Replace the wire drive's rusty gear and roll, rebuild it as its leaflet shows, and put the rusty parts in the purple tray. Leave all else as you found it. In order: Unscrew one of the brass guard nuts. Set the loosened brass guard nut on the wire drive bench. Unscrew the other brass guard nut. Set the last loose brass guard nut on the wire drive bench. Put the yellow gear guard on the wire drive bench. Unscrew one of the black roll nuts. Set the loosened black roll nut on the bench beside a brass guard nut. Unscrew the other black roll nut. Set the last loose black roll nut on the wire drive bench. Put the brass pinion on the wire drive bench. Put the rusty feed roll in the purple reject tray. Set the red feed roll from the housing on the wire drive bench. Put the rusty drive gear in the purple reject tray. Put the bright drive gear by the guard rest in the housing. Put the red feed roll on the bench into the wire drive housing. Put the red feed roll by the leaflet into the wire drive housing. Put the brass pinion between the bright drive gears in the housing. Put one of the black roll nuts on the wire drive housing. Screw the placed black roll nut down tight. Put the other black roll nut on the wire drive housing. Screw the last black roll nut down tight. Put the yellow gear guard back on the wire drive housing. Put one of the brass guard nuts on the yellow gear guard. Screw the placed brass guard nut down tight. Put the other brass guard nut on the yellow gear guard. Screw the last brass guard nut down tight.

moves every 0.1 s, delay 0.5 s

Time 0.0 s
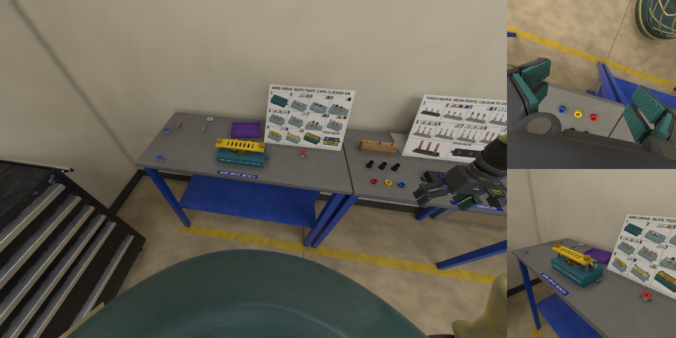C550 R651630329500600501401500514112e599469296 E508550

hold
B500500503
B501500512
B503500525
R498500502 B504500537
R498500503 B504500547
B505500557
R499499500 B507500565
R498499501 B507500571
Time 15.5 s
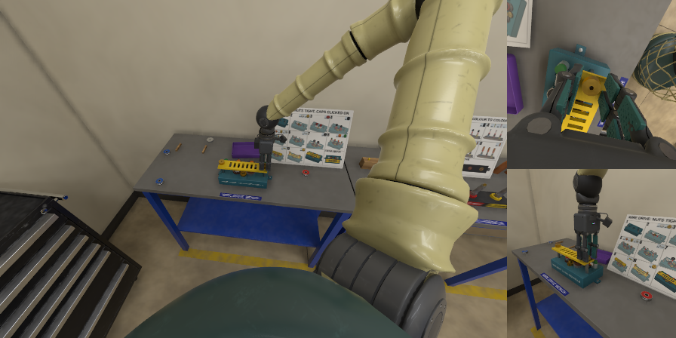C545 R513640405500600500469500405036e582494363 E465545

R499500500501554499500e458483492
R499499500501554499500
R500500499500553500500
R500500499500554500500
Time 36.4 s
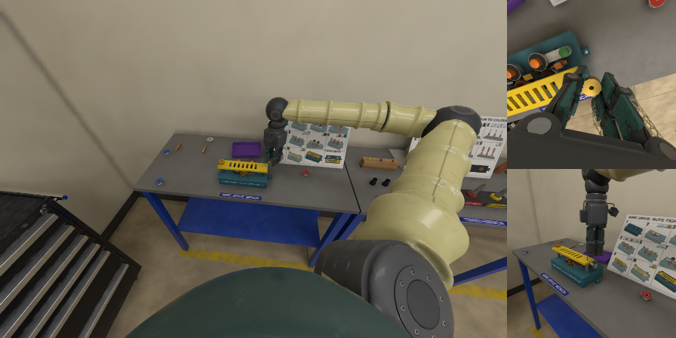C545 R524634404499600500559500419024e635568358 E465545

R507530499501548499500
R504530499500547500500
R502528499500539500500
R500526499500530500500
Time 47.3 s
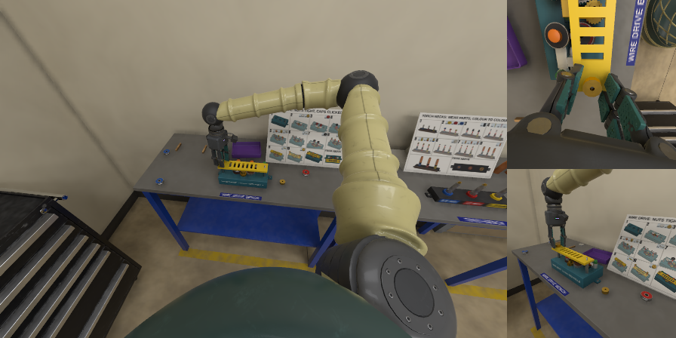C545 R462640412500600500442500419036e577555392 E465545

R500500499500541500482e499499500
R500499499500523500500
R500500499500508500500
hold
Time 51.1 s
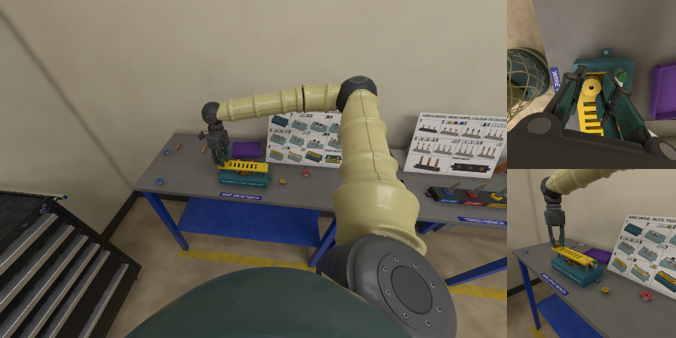C545 R463640412500600500537500593037e578558392 E465545

R499500499500552499500
R501499500500552499500e499498500
R500499500500552500500
R500500499501552500500e500500500
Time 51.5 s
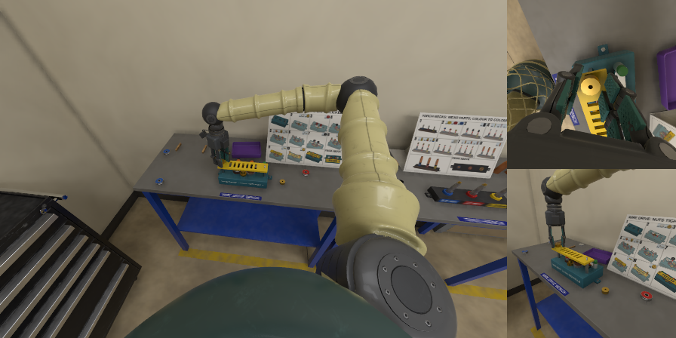C545 R462640412500600500575500566036e578559392 E465545

R500499499501552499500
R500500499500551499500e499498500
R499499500500552500500
R499500500500552500500e499499500
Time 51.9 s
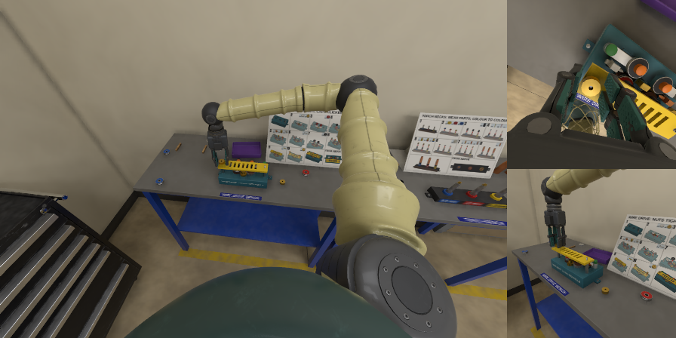C545 R463640412500600499600500493036e578558392 E465545

R500499499500552500500
R500500499500552499500e500499500
R500499499500552499500
R500500499500552499500e499498500
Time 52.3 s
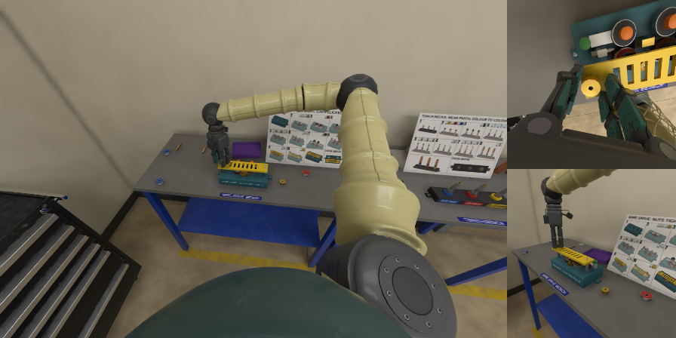C545 R463640412500600500566500425036e578557392 E465545

R499500500501552500500
R499499500501551500500e498498500
R499499499500552500500
R500500499500553500500e499500500
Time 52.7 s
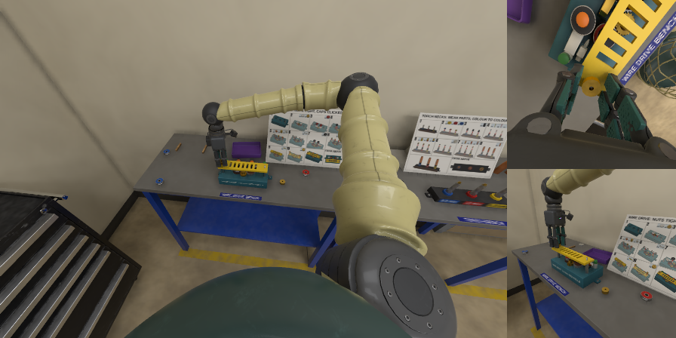C545 R463640412500600499493499400036e577556392 E465545

R500499500500553499500
R500500500500552499500e499498500
R499500500500550500482
R500500499500537500500
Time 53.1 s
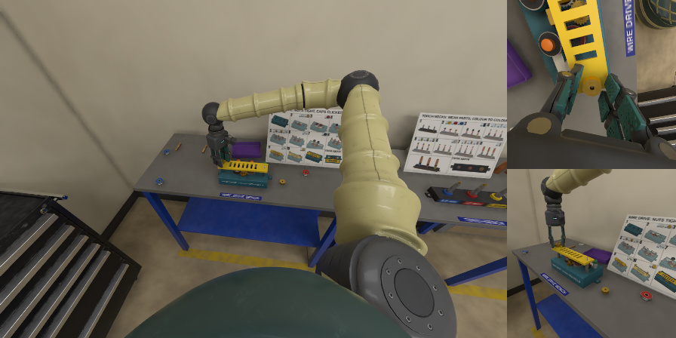C545 R462640412500600500425500434036e577554392 E465545

R500499499500518500500
R501499499500492500500e502503500
R500499499500466500500
R500499499500452500500e502503500
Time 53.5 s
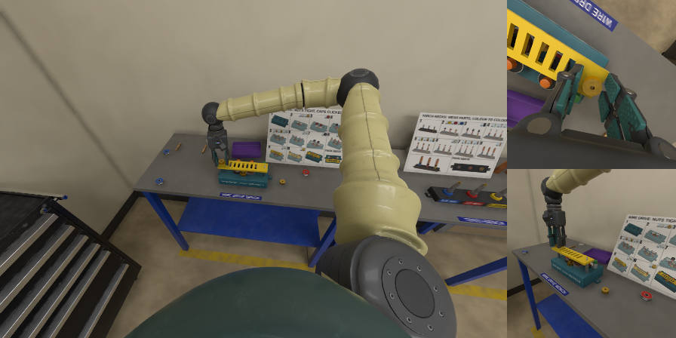C545 R462640412500600500400500507032e577553392 E465545

R500499499500449500500
R501499499500449500500e503504500
R501499499500449500500
R501499499499448500500e503503500
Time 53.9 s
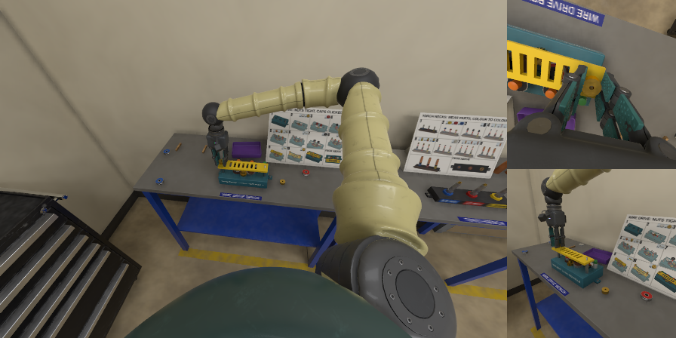C545 R462640412500600500400500500025e577553392 E465545

R501499499499449500500
R501499500499450501500e503505500
R501499500499449501500
R501499500499449500500e502504500
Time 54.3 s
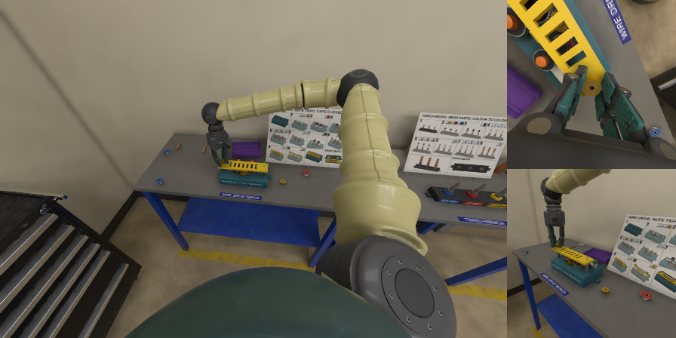C545 R462640412500600500428500431025e577554392 E465545

R501499500500449500500
R501499500500449500500e501503500
R501499500500449500500
R501499500500449500500e502503500
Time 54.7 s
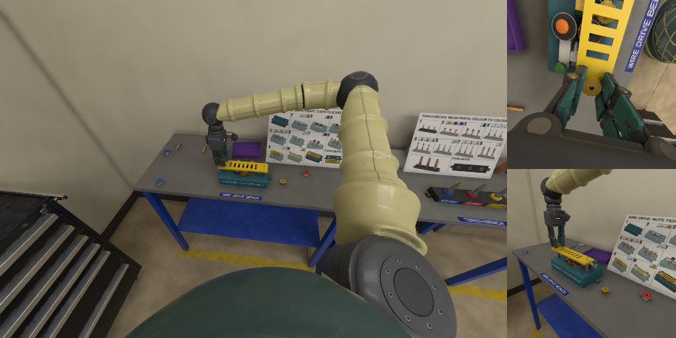C545 R462641412500600500496500400025e578556392 E465545

R501499500500449500500
R501499500500449500500e502503500
R501499500500449500500
R501499500500449500500e502504500
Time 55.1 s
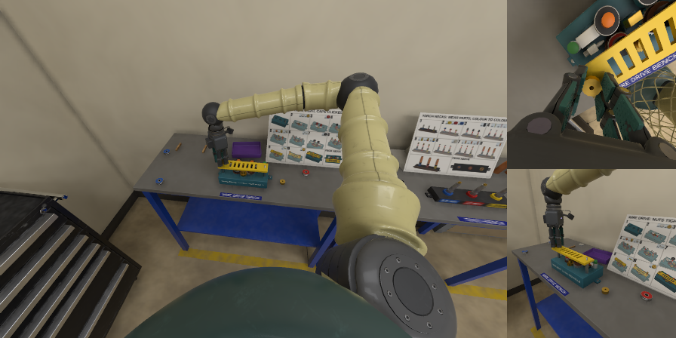C545 R462640412500600500566500425025e578556392 E465545

R501499500500449501500
R501499500500448501500e501504500
R501499500499449500500
R500499500499449500500e502503500
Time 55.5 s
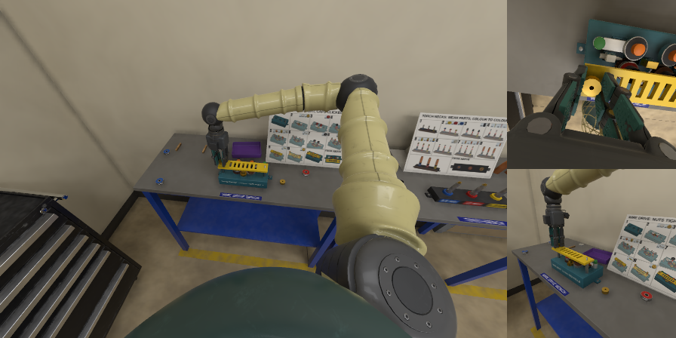C545 R462640412500600500600500491025e578558392 E465545

R500499500499449501500
R500499500499461501500
R500499500500481500500
R500499500500495500500
